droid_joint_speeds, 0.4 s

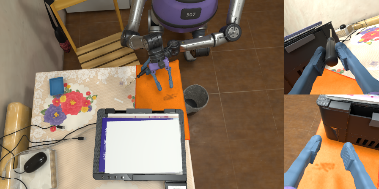R joints 51 19 -17 103 -151 88 31, 649 -208 180, 80 23 -56, 8 -96 -28, 36. L joints 63 -10 -85 73 -45 -33 -87, 535 -289 121, 64 -75 17, -73 -67 -18, 15. Torso joints 57. Camera 1012 -321 1142, -32 0 -95, 7 100 -2

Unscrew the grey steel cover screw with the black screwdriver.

[0.13, 0.05, -0.20, -0.12, -0.03, 0.03, 0.42, 0.64, -0.08, -0.10, -0.01, 0.06, 0.42, -1.11, -0.71, 1.00, -0.002]
